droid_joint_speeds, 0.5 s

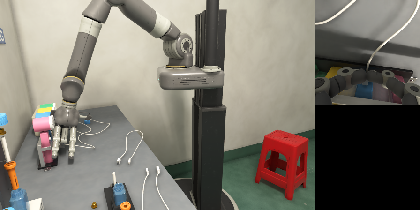R joints -31 51 -10 108 12 6 -99, 613 205 44, 31 3 -95, -34 94 -8, 0, tips 0 -13 159, 30 126 155, 0 8 160, -30 126 156. Torso joints 830. Base. Camera 234 1105 462, -6 -96 -28, -100 7 -4

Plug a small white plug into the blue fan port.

[0.00, 0.00, 0.00, 0.01, 0.00, -0.01, 0.01, 1.00, 0.000, 0.000, 0.000, 0.000, 0.000, 0.000, 0.000, 0.000, 0.000, 0.000, 0.000, 0.000, 0.000, 0.000, 0.000, 0.000]
